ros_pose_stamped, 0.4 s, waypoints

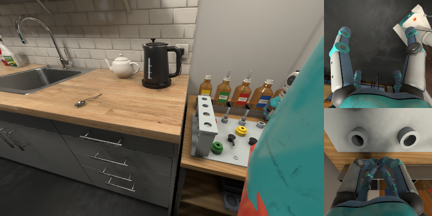R 52 -808 43, 10 -16 -98, 96 -26 14, 9, tips 0 -11 123, 10 0 123, 0 11 123, -12 0 123. L 507 315 291, 0 0 -100, 0 -100 0, 126, tips 0 73 123, 73 0 123, 0 -73 123, -73 0 123. Base. Head -47 33. Camera 136 -65 414, 57 -61 -54, -73 -68 0
right_pose: {position: {x: 0.0520, y: -0.8083, z: 0.0431}, orientation: {x: 0.794, y: 0.600, z: -0.012, w: 0.095}}
right_gripper: {position: 0.0088}
right_thumb: {thumb_x: 0.0000, thumb_y: -0.0107, thumb_z: 0.1228}
right_index: {index_x: 0.0105, index_y: 0.0000, index_z: 0.1228}
right_middle: {middle_x: 0.0000, middle_y: 0.0115, middle_z: 0.1233}
right_ring: {ring_x: -0.0117, ring_y: 0.0000, ring_z: 0.1231}
left_pose: {position: {x: 0.5067, y: 0.3152, z: 0.2906}, orientation: {x: 1.000, y: 0.000, z: -0.001, w: 0.000}}
left_gripper: {position: 0.1261}
left_thumb: {thumb_x: 0.0000, thumb_y: 0.0727, thumb_z: 0.1231}
left_index: {index_x: 0.0728, index_y: 0.0000, index_z: 0.1231}
left_middle: {middle_x: 0.0000, middle_y: -0.0728, middle_z: 0.1231}
left_ring: {ring_x: -0.0728, ring_y: 0.0000, ring_z: 0.1231}
base: {forward: 0.0000, left: 0.0000, turn_left: 0.000}
head: {pan: -0.821, tilt: 0.575}

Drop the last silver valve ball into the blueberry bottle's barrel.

right_pose: {position: {x: 0.0549, y: -0.7995, z: 0.1779}, orientation: {x: 0.793, y: 0.604, z: -0.011, w: 0.075}}
right_gripper: {position: 0.0000}
right_thumb: {thumb_x: 0.0000, thumb_y: -0.0047, thumb_z: 0.1197}
right_index: {index_x: 0.0019, index_y: 0.0000, index_z: 0.1182}
right_middle: {middle_x: 0.0000, middle_y: 0.0012, middle_z: 0.1178}
right_ring: {ring_x: -0.0021, ring_y: 0.0000, ring_z: 0.1181}
left_pose: {position: {x: 0.5066, y: 0.3153, z: 0.2906}, orientation: {x: 1.000, y: 0.000, z: 0.000, w: 0.000}}
